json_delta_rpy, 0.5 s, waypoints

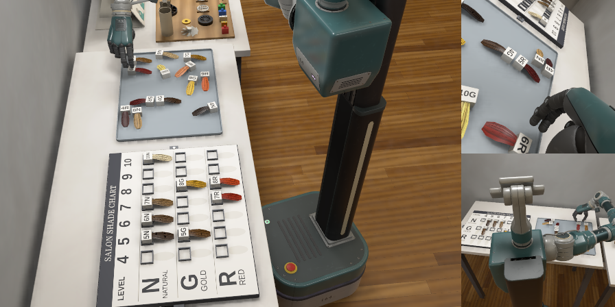R 510 -423 60, 0 0 -100, 35 94 0, 35, tips 14 22 124, 24 72 126, 7 72 125, -10 40 66, -21 39 60. Base. Camera 669 978 1070, -23 -65 -73, -94 34 0

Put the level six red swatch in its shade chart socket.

{"arm": {"position": {"x": 0.6, "y": -0.8, "z": -31.7}, "rotation": {"roll": -0.1, "pitch": -0.4, "yaw": 0.1}, "grip": 0.24, "thumb": {"thumb_x": 0.8, "thumb_y": 5.7, "thumb_z": 0.9}, "index": {"index_x": -0.4, "index_y": -8.8, "index_z": 0.0}, "middle": {"middle_x": 0.0, "middle_y": -6.4, "middle_z": 0.0}, "ring": {"ring_x": 0.0, "ring_y": 0.1, "ring_z": 0.2}, "little": {"little_x": 0.2, "little_y": -0.1, "little_z": -0.1}}, "base": {"forward": -0.2, "left": -0.1, "turn_left": 0.0}}
